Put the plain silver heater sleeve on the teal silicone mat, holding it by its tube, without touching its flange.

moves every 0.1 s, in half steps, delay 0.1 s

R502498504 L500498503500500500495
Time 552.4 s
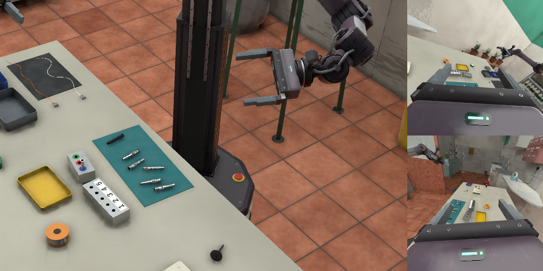C539 R386716616569517430433480429110e382695733 L534716567401510487484456588110e615719651

L492506504498498499500
L478518506497496498487
R502498501 L462534507496494495500
L448544509493492492476
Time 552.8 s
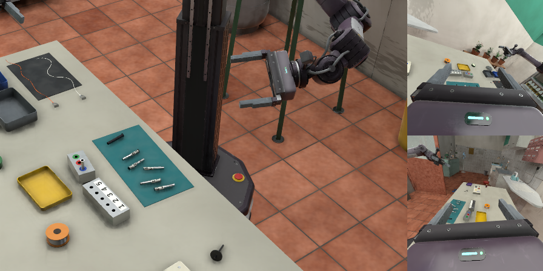C539 R386716616569517430433480429110e382696733 L530719568402511485481458589105e615721652

L437554510493490490500
L432560511493488490490
L429562512492488491500
L428564513492488491490e464542515
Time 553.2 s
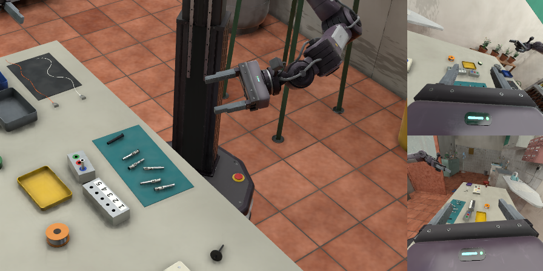C539 R386716616569517430433480429110e382695733 L516731569404518476471464589076e611728655

L428564513491486488500e459540514
L429564512491486488490e460536513
L429562512493488490500e457534510
L429564512493488490489
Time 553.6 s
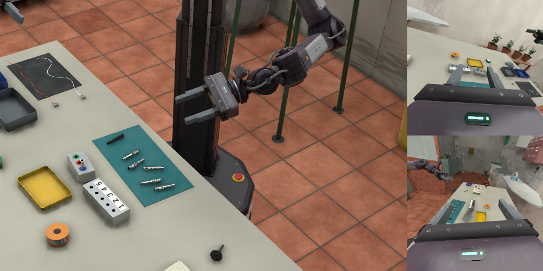C539 R386716616569517430433480429110e382695733 L499746572409523466460473588056e603736659

L429564512491488488500
L429564512491488488490
L429562512492486491500
L429564512493486490489
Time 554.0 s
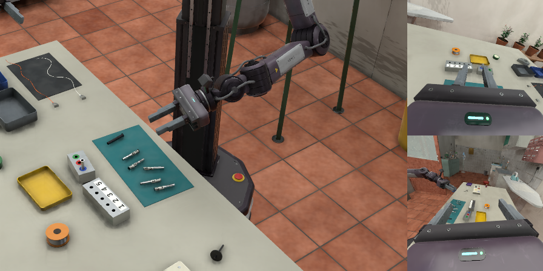C539 R386716616569517430433480429110e382695733 L482760574415528456451482585035e592743661

L427564510491486488500
L428562509490486487500
L428560509491486488500e440512490
L430558507491486488500e448502469
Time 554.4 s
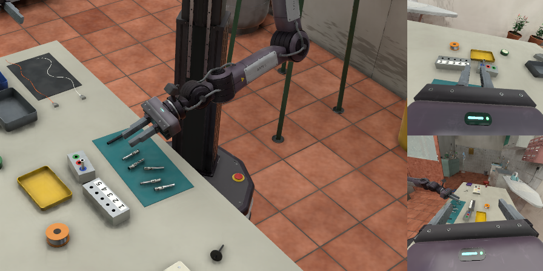C539 R386716616569517430433480429110e382695733 L465775576422533446441492580023e578749664

L439552504492490491500e454496458
L452542504495494494500e460492460
L465530504e467492468
L476520505e474494478
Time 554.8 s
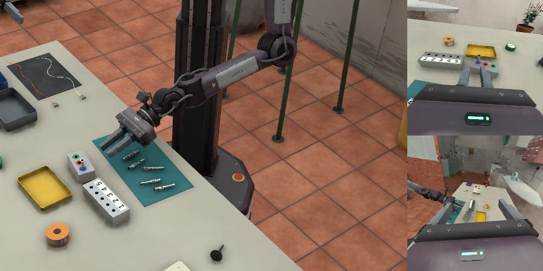C539 R386716616569517430433480429110e382696733 L451786577428535440436500577023e568748656

L488510503e482496487
L496502502e490498493
Le495498496
hold
